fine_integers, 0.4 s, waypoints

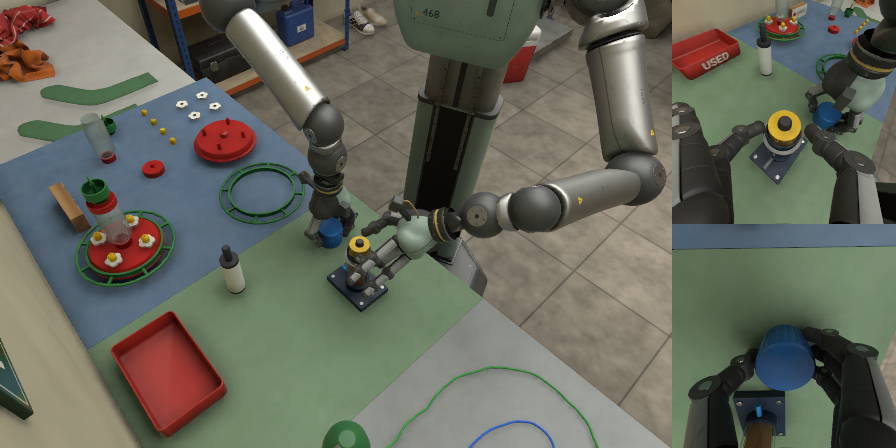R 469 -124 25, -1 1 -100, -95 32 1, 55, tips 0 -36 145, 23 29 146, 0 37 147, -23 27 146. L 554 -1 149, 19 -80 -58, -97 -23 1, 46, tips 0 33 145, 23 -99 132, 0 -30 147, -23 -99 132. Base. Camera 1077 196 862, -58 -29 -76, -45 89 0
46899,-12399,2548,18326,-25491,-169,5500,0,-3576,14451,2303,2926,14598,0,3694,14665,-2303,2737,14580,55423,-134,14884,18666,-14633,9594,4600,0,3345,14538,2303,-9935,13207,0,-3024,14696,-2303,-9936,13206,0,0,0

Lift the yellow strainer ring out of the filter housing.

46883,-12390,2527,18339,-25478,-172,7397,0,-4672,14442,2303,4359,14599,0,4524,14666,-2303,4373,14583,55509,-755,14390,18667,-14626,9609,1915,0,1985,14357,2303,-10229,12925,0,-1200,14336,-2303,-10229,12925,-1,1,2
